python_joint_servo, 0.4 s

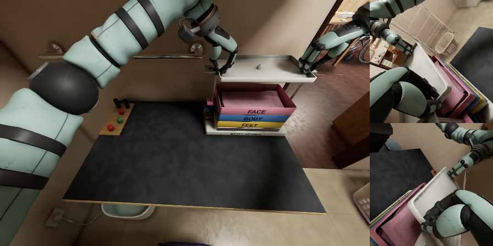R joints 97 66 -40 53 160 -130 -27, 619 -326 278, 14 1 -99, -5 100 1, 0, tips 14 35 104, 18 44 105, 5 44 105. L joints 111 27 -49 60 124 -97 -3, 605 -74 276, 13 2 -99, -4 100 1, 0, tips 13 -34 103, 18 -43 104, 3 -44 105. Torso joints 130. Base. Head 3 32. Camera 232 3 471, 66 5 -75, 5 -100 -2
right.servo_j([1.686, 1.150, -0.696, 0.932, 2.788, -2.275, -0.476])
right.gripper.move(0.000)
right.move_thumb(0.014, 0.035, 0.104)
right.move_index(0.018, 0.044, 0.105)
right.move_middle(0.005, 0.044, 0.105)
left.servo_j([1.943, 0.470, -0.848, 1.045, 2.171, -1.684, -0.050])
left.gripper.move(0.000)
left.move_thumb(0.013, -0.034, 0.103)
left.move_index(0.018, -0.043, 0.104)
left.move_middle(0.003, -0.044, 0.105)
torso.move(0.130)
base.move(0.000, 0.000, 0.000)
head.move(0.054, 0.559)

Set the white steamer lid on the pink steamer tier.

right.servo_j([1.738, 1.121, -0.717, 0.761, 2.806, -2.377, -0.525])
right.move_thumb(0.018, 0.068, 0.084)
right.move_index(0.016, 0.023, 0.092)
right.move_middle(0.005, 0.030, 0.097)
left.servo_j([1.988, 0.372, -0.846, 0.895, 2.137, -1.665, -0.108])
left.move_thumb(0.017, -0.065, 0.085)
left.move_index(0.016, -0.023, 0.093)
left.move_middle(0.005, -0.031, 0.097)
head.move(0.054, 0.557)
